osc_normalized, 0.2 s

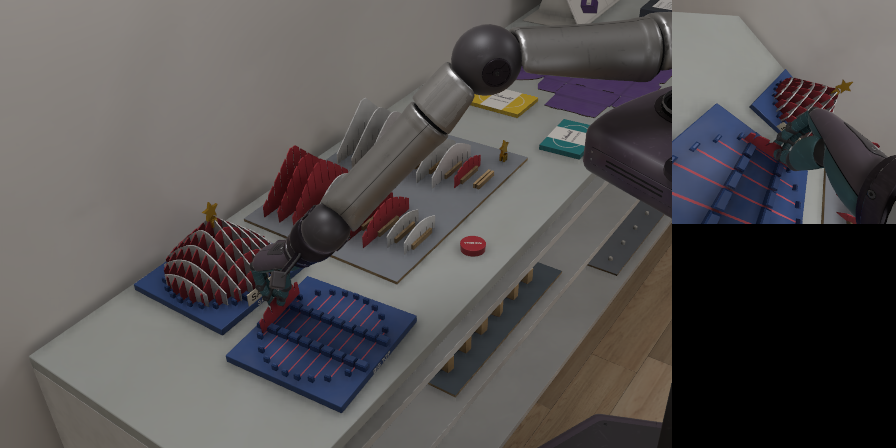R 395 614 65, 12 -7 -99, 88 46 7, 0, tips 16 39 125, 24 53 126, 7 52 126, -10 41 61, -22 41 55. Base. Camera -657 1034 997, 73 -38 -57, -51 -86 -7

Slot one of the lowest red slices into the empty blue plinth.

[-0.012, 0.019, -0.006, 0.000, -0.014, 0.000, 1.00, 0.000, 0.000, 0.000, 0.000, 0.000, 0.000, 0.000, 0.000, 0.000, 0.000, 0.000, 0.000, 0.000, 0.000, 0.000, 0.000, 0.000, 0.000]
